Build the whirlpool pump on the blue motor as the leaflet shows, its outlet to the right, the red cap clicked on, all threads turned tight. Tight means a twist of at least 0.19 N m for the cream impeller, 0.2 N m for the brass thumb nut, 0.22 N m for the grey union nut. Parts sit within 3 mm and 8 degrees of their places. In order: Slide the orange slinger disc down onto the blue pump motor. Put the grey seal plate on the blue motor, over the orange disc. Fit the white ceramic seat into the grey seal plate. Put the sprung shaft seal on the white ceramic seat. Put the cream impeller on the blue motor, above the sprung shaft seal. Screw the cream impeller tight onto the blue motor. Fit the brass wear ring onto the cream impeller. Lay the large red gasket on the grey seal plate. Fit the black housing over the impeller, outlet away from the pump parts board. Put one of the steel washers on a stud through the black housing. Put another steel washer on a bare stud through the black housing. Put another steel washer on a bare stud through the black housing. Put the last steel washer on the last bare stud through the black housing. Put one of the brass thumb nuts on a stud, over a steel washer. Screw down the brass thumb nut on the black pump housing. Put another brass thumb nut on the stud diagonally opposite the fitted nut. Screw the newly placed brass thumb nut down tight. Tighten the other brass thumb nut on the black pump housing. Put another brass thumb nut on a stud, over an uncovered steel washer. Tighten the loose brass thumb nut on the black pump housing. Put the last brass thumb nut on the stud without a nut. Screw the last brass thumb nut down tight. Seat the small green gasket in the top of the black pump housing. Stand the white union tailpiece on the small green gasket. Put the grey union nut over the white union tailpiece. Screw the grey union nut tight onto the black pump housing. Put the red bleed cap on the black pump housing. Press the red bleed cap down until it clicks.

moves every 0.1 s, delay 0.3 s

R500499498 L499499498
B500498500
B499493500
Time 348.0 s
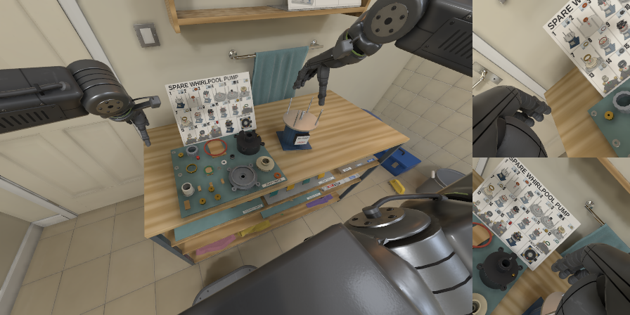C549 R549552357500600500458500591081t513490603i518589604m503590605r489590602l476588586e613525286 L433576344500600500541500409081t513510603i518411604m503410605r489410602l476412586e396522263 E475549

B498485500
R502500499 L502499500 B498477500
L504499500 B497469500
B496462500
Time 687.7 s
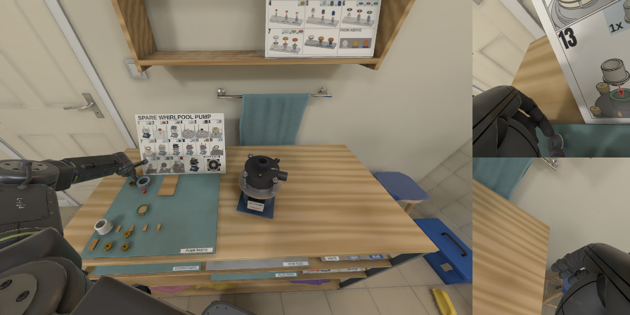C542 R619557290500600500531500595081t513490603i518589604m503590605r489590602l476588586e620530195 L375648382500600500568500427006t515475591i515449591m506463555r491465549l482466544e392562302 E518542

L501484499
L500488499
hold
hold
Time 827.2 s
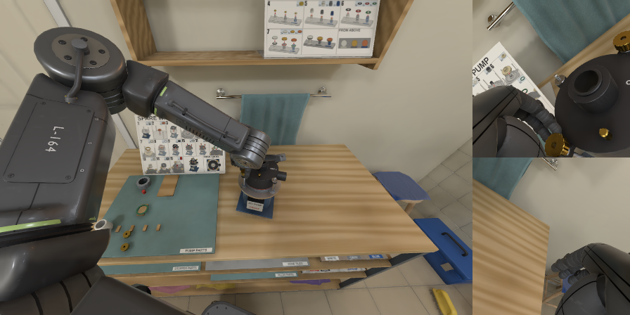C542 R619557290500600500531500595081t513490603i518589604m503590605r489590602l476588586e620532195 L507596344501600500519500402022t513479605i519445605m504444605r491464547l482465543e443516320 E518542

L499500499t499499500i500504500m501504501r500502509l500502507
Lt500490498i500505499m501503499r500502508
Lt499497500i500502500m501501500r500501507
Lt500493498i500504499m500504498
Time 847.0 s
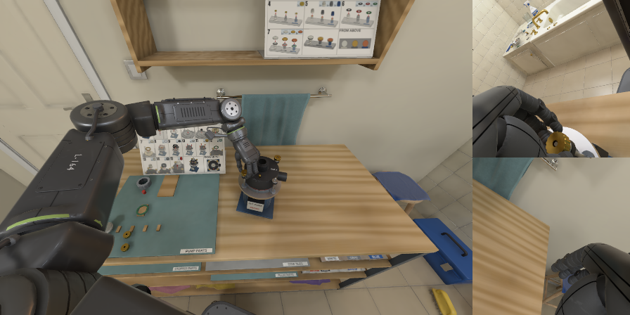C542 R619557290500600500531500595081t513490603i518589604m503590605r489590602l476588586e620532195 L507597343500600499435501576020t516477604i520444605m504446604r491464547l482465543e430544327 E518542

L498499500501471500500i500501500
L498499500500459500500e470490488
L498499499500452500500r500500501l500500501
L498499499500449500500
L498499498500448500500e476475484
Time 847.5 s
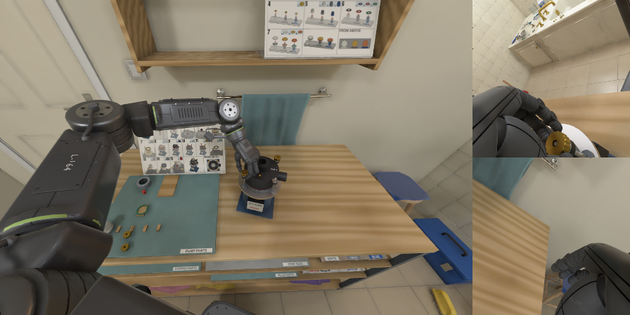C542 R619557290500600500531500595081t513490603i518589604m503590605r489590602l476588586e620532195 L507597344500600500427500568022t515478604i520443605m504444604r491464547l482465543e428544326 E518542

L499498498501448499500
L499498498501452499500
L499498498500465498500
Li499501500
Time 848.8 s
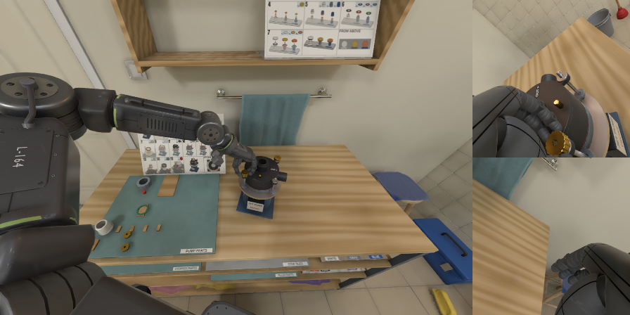C542 R619557290500600500531500595081t513490603i518589604m503590605r489590602l476588586e620532195 L507597343500600500402500478023t515478604i520443605m504444605r491465549l482465545e417530318 E518542

Lt502478492i498514496m500511495r500500497l500500498
Lt503473488i498518494m499516493
Lt503473488i497518494m499516493l501500498
L499499498501502500500t504470485i497519493m499516493r500500498l501499498
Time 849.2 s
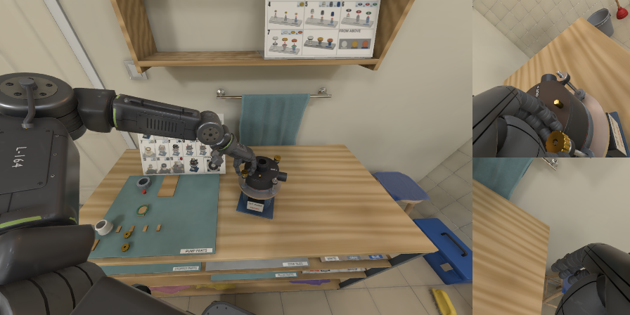C542 R619557290500600500531500595081t513490603i518589604m503590605r489590602l476588586e620532195 L506597343500600500402500478019t513475605i520443606m505444605r491466556l482467550e416530318 E518542

L499499498501509500500t504469485r500500498
L499499499500517500500t505469484i497520493m500516493r500500498l500500498
L499499499500519500500t505467482i497521492m500517492r500500498l500500498
L499499499500518500500t505465480i496522491m500517491r500500498
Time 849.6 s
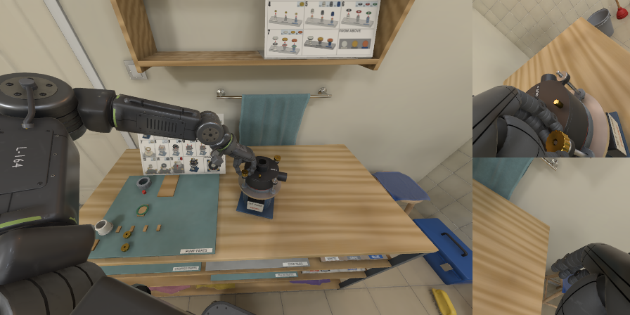C542 R619557290500600500531500595081t513490603i518589604m503590605r489590602l476588586e620532195 L506597343500600500402500479015t512473604i520444605m504446605r491466553l482467547e416530317 E518542

L499499498500515500500t503466481r500500498l500500498
L500499499500514499500r500499498
L500499500500513499500
L500499501500513499500
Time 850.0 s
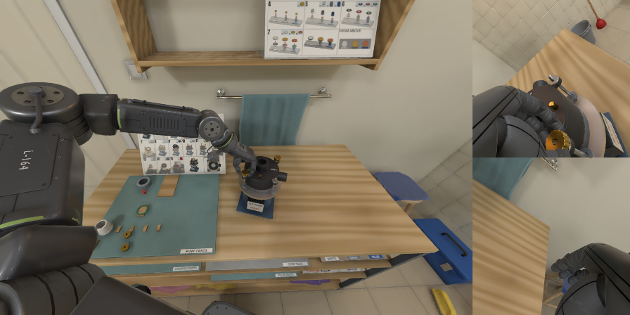C542 R619557290500600500531500595081t513490603i518589604m503590605r489590602l476588586e620532195 L506597343499600500400499495014t514472604i521445605m503447605r491466550l482466545e416534319 E518542

L499499500500513500500t502466481r500499499l500499499
L500499500500513500500
L500499500500512500500t499467482i500524491r500499499
L500499500500512500500t498471485i501522492m504514493r500499499
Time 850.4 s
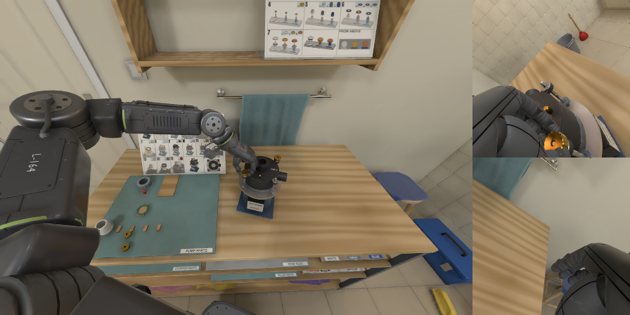C542 R619557290500600500531500595081t513490603i518589604m503590605r489590602l476588586e620532195 L507597343500600500401500510014t515472604i516444605m500448604r491465549l482466544e417537320 E518542

L500499499500512500500t495475488i502519493m504511495
L499499499500513500500t493477489m504510495l500499500
L499499498500513500500t493473487i499520493m502511495
L499499497500513500500t493469484i498521492m501513494
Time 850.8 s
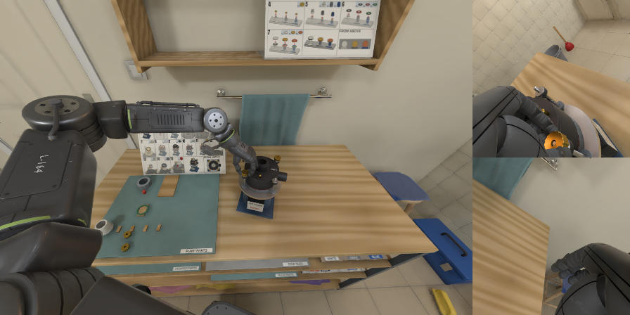C542 R619557290500600500531500595081t513490603i518589604m503590605r489590602l476588586e620532195 L507597343500600500403500523014t517472604i514443606m501449604r492464548l482465543e418540321 E518542

L499499497500511500500t494466481i498522491m501514493
L499499497500508500500
L499499497500506500500t494466481m501515492e506498502
L499499497500505500500t494466481i494519492
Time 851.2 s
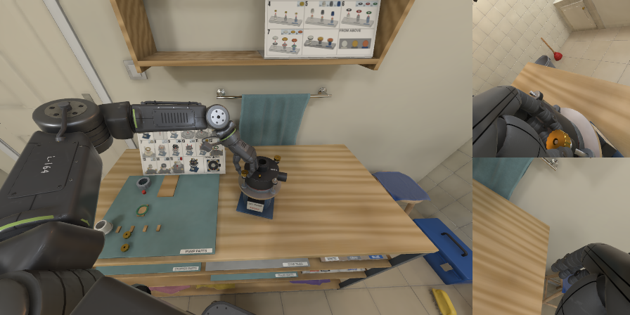C542 R619557290500600500531500595081t513490603i518589604m503590605r489590602l476588586e620532194 L507597344500600500407500536014t517473604i520444605m503449604r492464547l481464543e420542322 E518542

L499499497500505500500
L499499497500505500500
L499499498500505500500
L500499498500505500500t495466481i497520491m502516491
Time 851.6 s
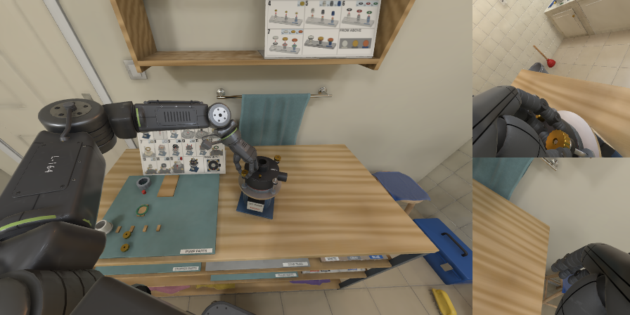C542 R619557290500600500531500595081t513490603i518589604m503590605r489590602l476588586e620532194 L507596343500600500409500542013t516473604i523447605m503448605r492464547l481464543e421542323 E518542

L500499498500505500500
L500499499501505500500
L500499499501505500500t494467481i500522491m503517490
L500499499500505500500
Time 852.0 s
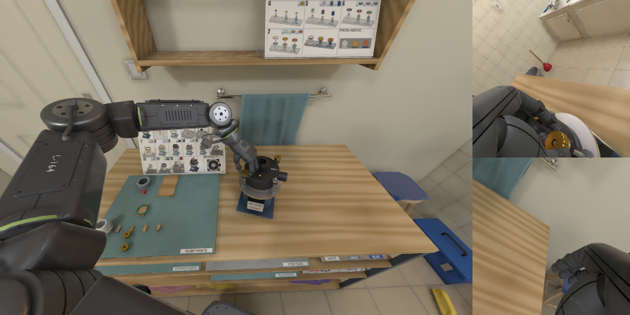C542 R619557290500600500531500595081t513490603i518589604m503590605r489590602l476588586e620532195 L507596343500600500412500547013t515473604i519445605m502448605r492464547l481464543e422542323 E518542

L500499499500508500500
L498499497500510500500i492515494m498515493
L498499497500499500500t503468483m497513494
L495498500t513489496m497512494
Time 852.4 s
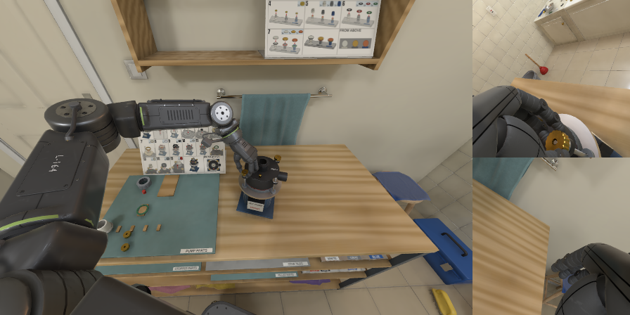C542 R619557290500600500531500595081t513490603i518589604m503590605r489590602l476588586e620532195 L507596344500600501414500551013t511473604i526449604m506447605r492464547l481464543e423542324 E518542

Lt513493499i495515494m499515493
Lm499516492
Lt512491496i495517493m501519490
Lt501526511i497495501m505497501r500502506l501502505
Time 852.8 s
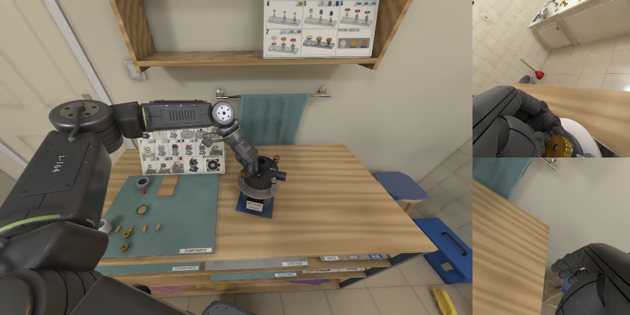C542 R619557290500600500531500595081t513490603i518589604m503590605r489590602l476588586e619532195 L507597343500600500415500553000t502448591i521452604m505450604r492464547l481464543e423543325 E518542

L495496502t499535513i496487501m504487502
L494493503i499484501m503483502
L494492503t499535510m503486500
L494492503t500533507i500496500m500496500r500500502l500500501
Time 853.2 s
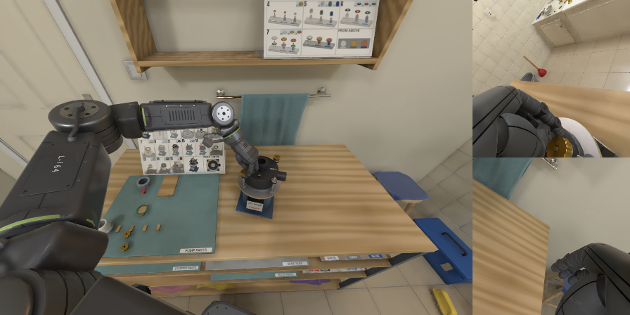C542 R619557290500600500531500595081t513490603i518589604m503590605r489590602l476588586e619532196 L507596343500600500414500552000t513443591i520452605m503453604r492464548l482465544e423543325 E518542

L496492502t501530505i500502500m499502500l500500501
L497493501500499500500t500512501r500500502l500500501
L498494499500492500500t500497500l500500501
L499497499500485500500t500491500e492491495
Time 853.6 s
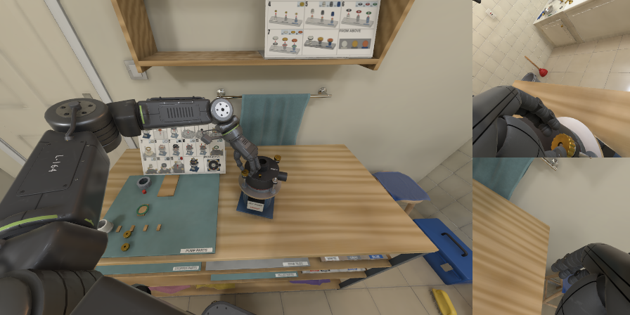C542 R619557290500600500531500595081t513490603i518589604m503590605r489590602l476588586e620532195 L507594344500600500414500552028t513477604i519437606m507437605r492466553l482467548e423542324 E518542

L499498499500478500500t500492500
L499499499500475500500
L499499499500474500500
L499499499500474500500
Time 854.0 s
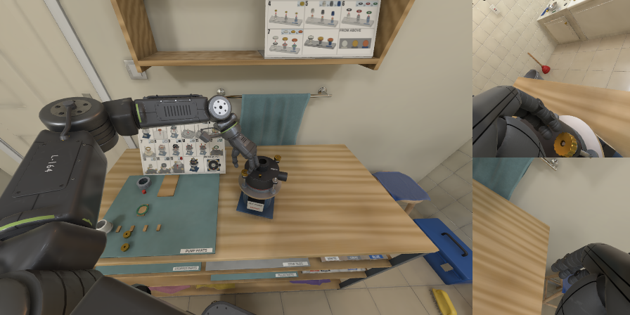C542 R619557290500600500531500595081t513490603i518589604m503590605r489590602l476588586e620532195 L506592344500600500411500546033t513486605i519440605m505440606r492466555l482467549e422541323 E518542

L499499499500474500500
L498499499501474500500
L499499498501474500500e495482492
L499499498501475499500
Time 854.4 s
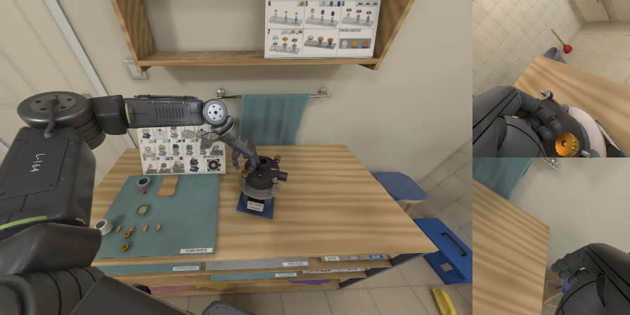C542 R619557290500600500531500595081t513490603i518589604m503590605r489590602l476588586e620532195 L506592344500600500402500521029t513482605i519440605m505440606r492466555l482467549e418537321 E518542

L499499498500477499500
L499499499500481499500
L499499499500487500500
hold
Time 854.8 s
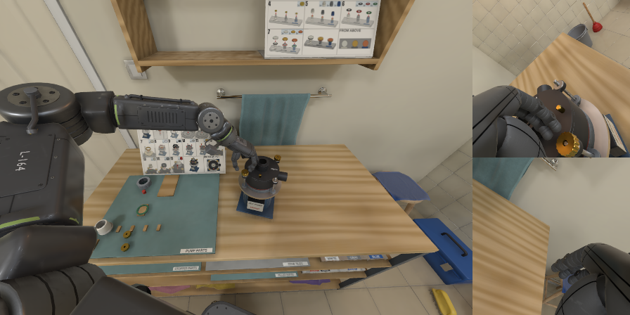C542 R619557290500600500531500595081t513490603i518589604m503590605r489590602l476588586e620532195 L506592344499600501400499493029t513482605i519440605m505440606r492466555l482467549e415533318 E518542

L499500499500497500500
hold
L499500499
hold
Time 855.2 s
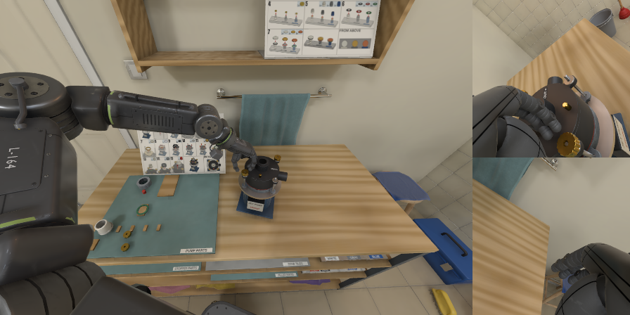C542 R619557290500600500531500595081t513490603i518589604m503590605r489590602l476588586e620532195 L506592344500600500403500477029t513482605i519440605m505440606r492466555l482467549e415529317 E518542

hold
hold
L500503497
L501507496
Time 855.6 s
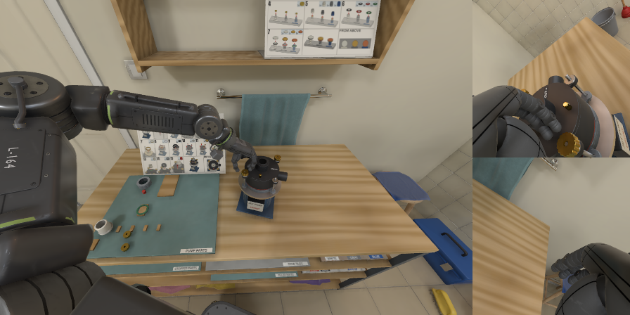C542 R619557290500600500531500595081t513490603i518589604m503590605r489590602l476588586e620532195 L506592344500600500403500476029t513482605i519440605m505440606r492466555l482467549e415529317 E518542

L501510496e504500502
L501510497e504501503
L500508498
L500506499
hold
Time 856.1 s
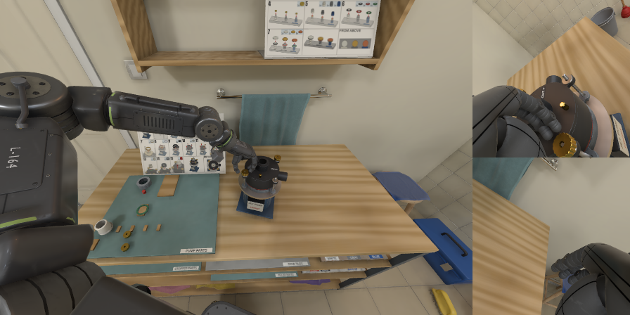C542 R619557290500600500531500595081t513490603i518589604m503590605r489590602l476588586e620532195 L507594344500600500403500476029t513482605i519440605m505440606r492466555l482467549e416529317 E518542

hold
hold
hold
hold
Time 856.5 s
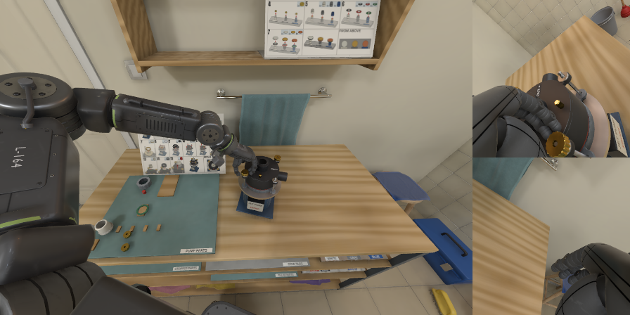C542 R619557290500600500531500595081t513490603i518589604m503590605r489590602l476588586e620532195 L507596343500600500403500476029t513482605i519440605m505440606r492466555l482467549e416530318 E518542

hold
L498500498
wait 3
L499499499
hold
hold
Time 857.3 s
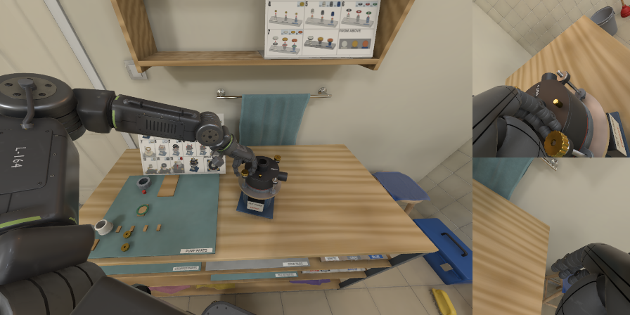C542 R619557290500600500531500595081t513490603i518589604m503590605r489590602l476588586e620532195 L507597343500600500403500476029t513482605i519440605m505440606r492466555l482467549e416530318 E518542

Lt500493500i501506500m500506500l501501501
L499499500t500488500i501511500m500511500
Lt500489497i500505499m500505498l501500500
Lt502479492i498509496m499510495r500500498l500500498
Lt504468483i497515493m499515491
Lt504466482i497517493m499517491r500500497l500500498
L499499500t504466482i497519493m499519491l501500498
